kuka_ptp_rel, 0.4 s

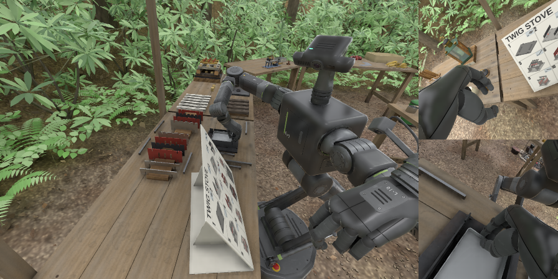R joints 111 61 -118 125 117 -93 -101, 262 -285 38, 0 -24 -97, -96 26 -7, 0, tips 16 37 124, 22 53 126, 4 52 125, -12 50 121, -28 50 110. L joints -2 86 64 113 95 -108 20, 322 456 323, 0 0 -100, -100 0 0, 30, tips 15 -24 124, 24 -70 125, 6 -70 125, -10 -40 66, -22 -39 60. Torso joints 210. Base. Camera 577 596 644, -16 -81 -56, -98 18 4

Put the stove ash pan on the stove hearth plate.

R: PTP_REL {A1 4.62, A2 -0.19, A3 2.91, A4 -6.38, A5 8.25, A6 -2.29, A7 1.66}
R: GRIP(13.8)
R: SET_thumb({thumb_x -0.7, thumb_y -9.4, thumb_z 0.3})
R: SET_index({index_x 0.1, index_y 11.5, index_z 0.3})
R: SET_middle({middle_x -0.1, middle_y 10.1, middle_z 0.3})
R: SET_ring({ring_x 0.0, ring_y 8.9, ring_z 0.1})
R: SET_little({little_x -0.9, little_y 11.8, little_z -0.1})
L: PTP_REL {A1 0.27, A2 0.44, A3 0.26, A4 -0.37, A5 0.31, A6 -0.22, A7 0.05}
SET_torso({t1 -2.9})
